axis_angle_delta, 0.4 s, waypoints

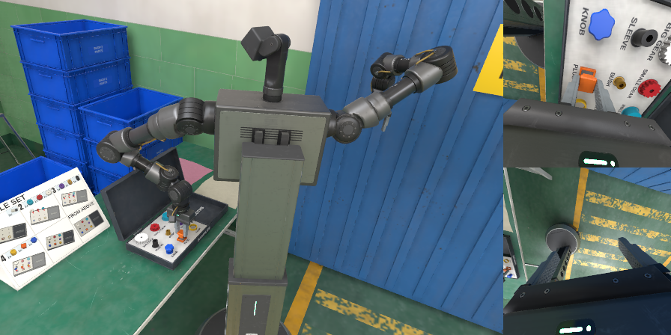R 374 -492 1299, 0 0 -100, -1 -100 0, 110. L 105 314 876, 0 0 -100, 45 89 0, 29. Base. Camera -997 122 1845, 87 -6 -50, -3 -100 8

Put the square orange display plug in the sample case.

right position: 0.0 0.0 0.0
left position: -0.3 0.0 -0.3; gripper: 0.0
base: 0.0 0.0 0.0
